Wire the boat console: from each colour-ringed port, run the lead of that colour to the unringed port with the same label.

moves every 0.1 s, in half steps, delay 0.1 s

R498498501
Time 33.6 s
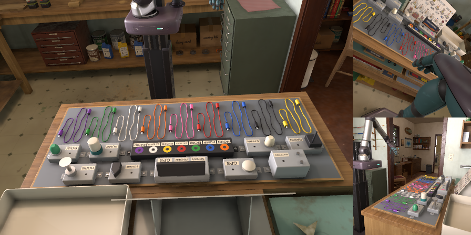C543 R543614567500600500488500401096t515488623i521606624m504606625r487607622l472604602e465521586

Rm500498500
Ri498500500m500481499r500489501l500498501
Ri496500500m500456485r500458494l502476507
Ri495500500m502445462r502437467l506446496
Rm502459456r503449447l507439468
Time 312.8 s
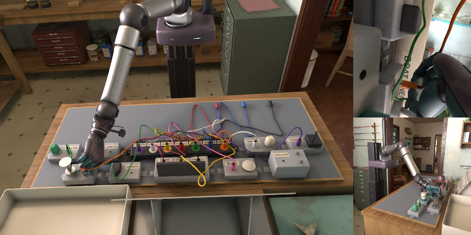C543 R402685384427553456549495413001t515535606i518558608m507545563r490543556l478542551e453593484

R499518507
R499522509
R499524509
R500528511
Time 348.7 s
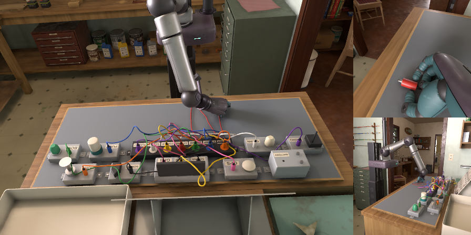C543 R532699474503585553600498497012t517528606i517566607m507543574r490540566l479539560e480580479

Ri500496500
Ri500496500
Rt500501500i500496500
Rt500501500i501495500
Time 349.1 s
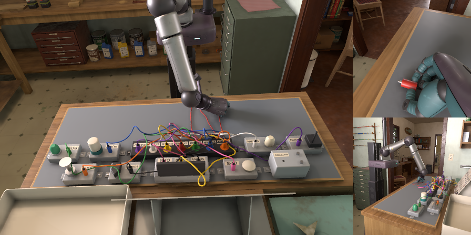C543 R532699474503585553600498497005t517533606i518561608m507543574r490540566l479539560e480579479

Rt500499500i500499500
Rt501504498i501495498m500500499r500500499l500500499
Rt501510495i502490495m500500497r500500497l501500497
Rt502514493i503487493
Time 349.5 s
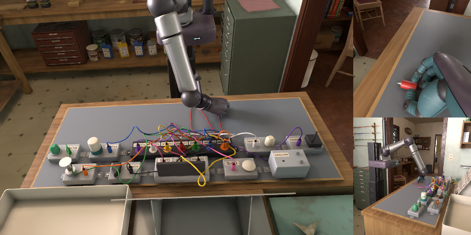C543 R532699474503585553600498497003t518533606i518559608m507543573r490540566l478539559e480579479

Ri502488493m500500497r500500497l501501497
Rm500500497r500500497l501500497
R499500503t502513493m500500497r500500497
Rm500500497r500500497l500500498
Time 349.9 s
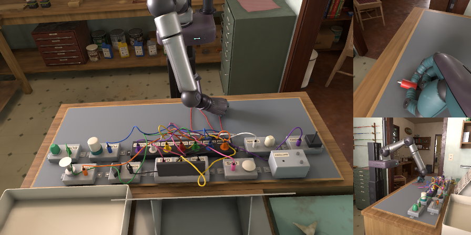C543 R532699474503585553600498497002t518534606i518558607m507544569r490540562l479540555e480579479

Rm500500497r500500497l500500498
hold
Rm500500497r500501498l500501498
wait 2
R513480499m500501498r499501499l500501499
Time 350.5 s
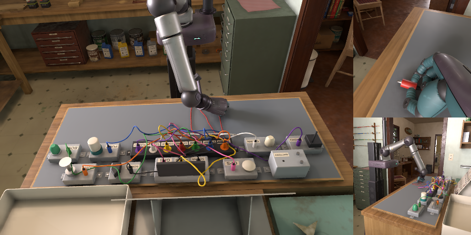C543 R532699474503585553600498497002t518534606i518558607m507544564r490540558l479540552e480580479

R530458494496502500500
R554430475479510502500
R568414456460518504500m500501500r500501499
R572408430440528508500
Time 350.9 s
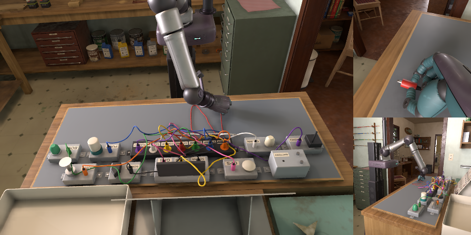C543 R536694472504586551600498495002t518534606i518558607m507545563r490541557l478541551e481575481

R570412414430534510500
R564420399425540512500
R560426390425542512500
R558430382426544514500
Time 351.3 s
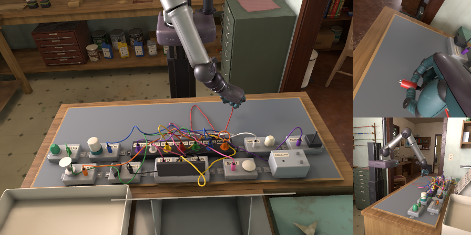C543 R547681458505598518598499479003t518534606i518558607m507545563r490542556l478541551e483559489

R556432376429544517500
R556436372434544517500e542498497
R558440367436544518500e570506490
R557446363441544521500e599516488
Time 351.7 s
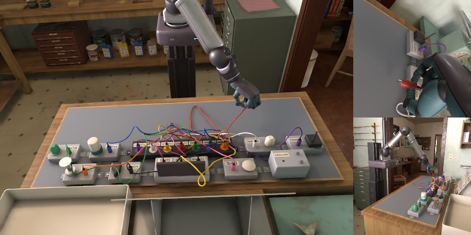C543 R556670437495598479590496457003t518534606i518558607m507545563r490542556l478541551e486554492

R558452360445542523500e623526489
R557458358451542527500e642540492
R558464356454540530500e645564488
R556478355459538537500e644596482
